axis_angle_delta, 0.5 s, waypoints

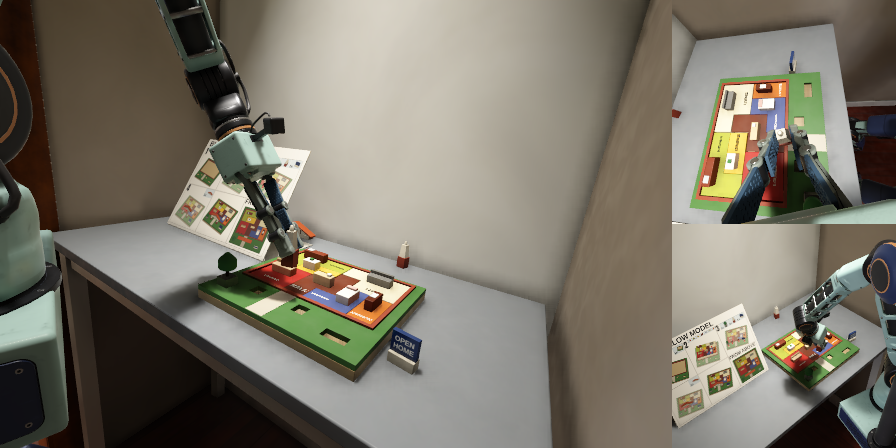R 387 58 123, 27 -46 -85, -87 -50 0, 21. Base. Camera 109 -352 283, 66 71 -24, 74 -66 10

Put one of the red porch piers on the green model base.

position: -0.8 -4.8 -4.2; rotation: -0.04 0.00 -1.00 14.1; gripper: 0.1
base: -0.1 0.0 0.0
